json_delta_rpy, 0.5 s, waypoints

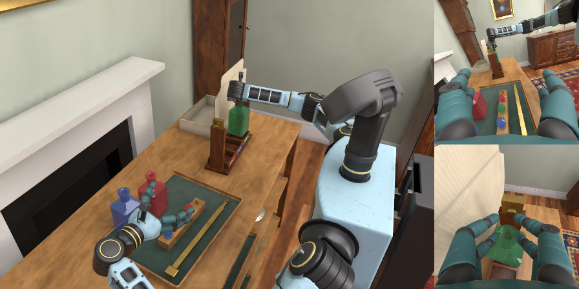R 594 -622 243, 21 -82 -54, -97 -24 0, 22, tips 19 -19 131, 19 19 131, -19 20 131, -19 -19 131. L 512 121 276, -11 -99 -8, -97 12 -21, 112, tips 19 66 131, 19 -66 131, -19 -66 131, -19 66 131. Base. Camera 133 666 937, 33 -75 -58, -91 -42 2

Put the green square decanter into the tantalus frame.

{"right": {"position": {"x": 1.8, "y": -0.8, "z": -6.2}, "rotation": {"roll": 0.2, "pitch": 0.0, "yaw": 4.9}, "grip": 0.19, "thumb": {"thumb_x": 0.0, "thumb_y": 0.2, "thumb_z": -0.1}, "index": {"index_x": 0.0, "index_y": -0.1, "index_z": 0.5}, "middle": {"middle_x": 0.0, "middle_y": -18.4, "middle_z": -6.6}, "ring": {"ring_x": 0.0, "ring_y": 19.6, "ring_z": -7.1}}, "left": {"position": {"x": -0.3, "y": 0.4, "z": 0.4}, "rotation": {"roll": 0.0, "pitch": -0.1, "yaw": 0.0}}}
